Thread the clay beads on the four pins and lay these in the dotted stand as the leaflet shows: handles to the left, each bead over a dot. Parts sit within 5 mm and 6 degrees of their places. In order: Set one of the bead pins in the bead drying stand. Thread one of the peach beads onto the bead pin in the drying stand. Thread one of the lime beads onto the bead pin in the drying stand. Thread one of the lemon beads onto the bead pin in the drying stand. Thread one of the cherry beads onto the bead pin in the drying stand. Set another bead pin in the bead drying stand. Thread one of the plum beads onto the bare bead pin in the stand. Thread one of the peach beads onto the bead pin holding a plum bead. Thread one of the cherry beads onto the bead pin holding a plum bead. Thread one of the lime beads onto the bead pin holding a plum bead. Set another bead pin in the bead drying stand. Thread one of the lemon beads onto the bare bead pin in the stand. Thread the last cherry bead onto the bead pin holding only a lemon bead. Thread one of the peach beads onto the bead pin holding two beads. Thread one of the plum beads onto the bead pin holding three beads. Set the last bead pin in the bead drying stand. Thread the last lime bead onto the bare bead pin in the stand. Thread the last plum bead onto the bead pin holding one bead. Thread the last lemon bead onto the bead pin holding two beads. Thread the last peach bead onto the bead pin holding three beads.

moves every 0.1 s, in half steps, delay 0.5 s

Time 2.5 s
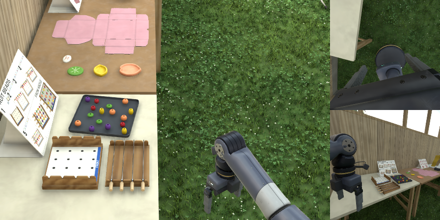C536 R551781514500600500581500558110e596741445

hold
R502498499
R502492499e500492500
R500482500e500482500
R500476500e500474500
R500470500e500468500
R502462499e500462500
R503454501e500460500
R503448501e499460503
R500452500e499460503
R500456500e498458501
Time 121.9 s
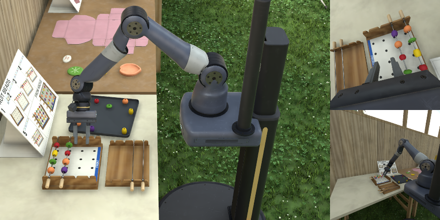C536 R428816619501585447400500497034e478701657

R578500445529500500500
R577500443527500501500
R579504442527500501500
R574514447524502500500
R566530453518502500500
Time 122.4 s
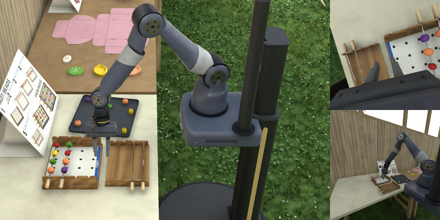C536 R450817603501596471400500497034e491690640

R553540462511500499500
R538542473506500499500
R522532485
R509512496
R503500501
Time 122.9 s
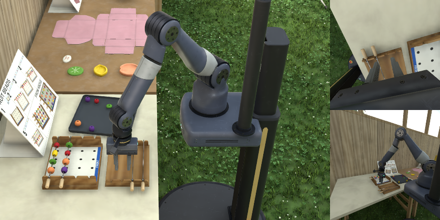C536 R470819587499600496400499497034e504688622

hold
hold
R500514500500500500493
R500530500
R501536502
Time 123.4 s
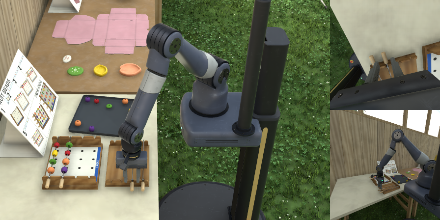C536 R478827582500600500400500497034e505694612

R501534502
R501532502
R501526502
R501514502
hold
hold
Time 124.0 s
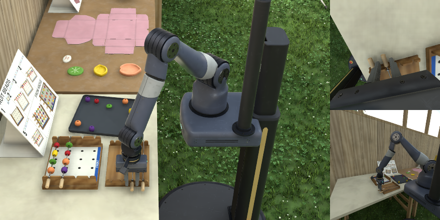C536 R477833582500600500400500497027e503698610

hold
R501498502500500500473
hold
hold
hold
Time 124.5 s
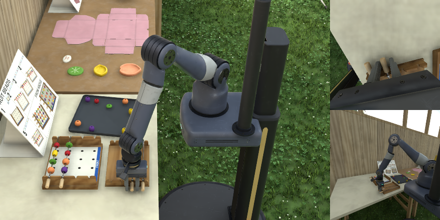C536 R477839582500600500400500497027e501702607

hold
hold
R501490502
R501476502
R501462502
R501446502
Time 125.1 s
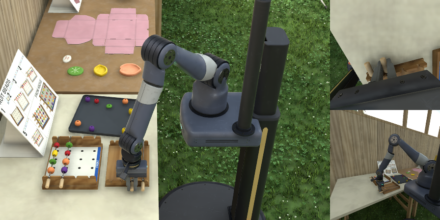C536 R477839582500600500400500497013e501702607

R496432502
R489422501
R464432499
R428458497
R403482495
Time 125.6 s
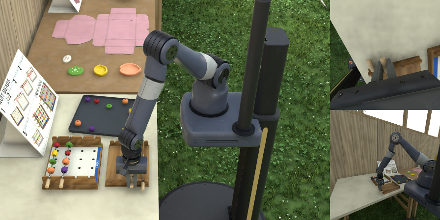C536 R477832582500600500400500497013e503699609

R395494494
R395498494
R395498494
R400500495
R400506495
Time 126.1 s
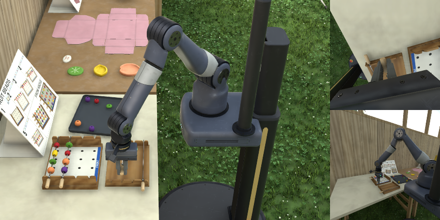C536 R466817581500600500400500497013e505690617

R416516496
R438526496
R464522499
R487510500
hold
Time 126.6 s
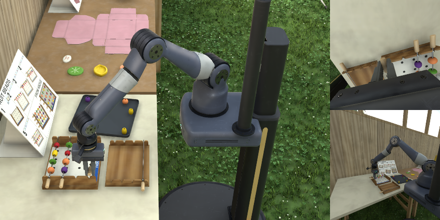C536 R437817579500600500400500497013e492702618

hold
hold
R501514502
R503532501
R503534501
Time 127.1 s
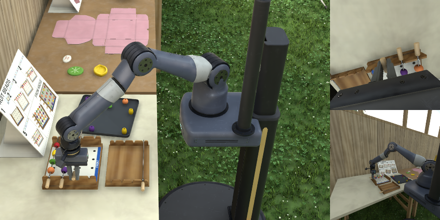C536 R425822578500600500400500497013e484715617

R503526501
R501520502
R501516502
R501508502
hold
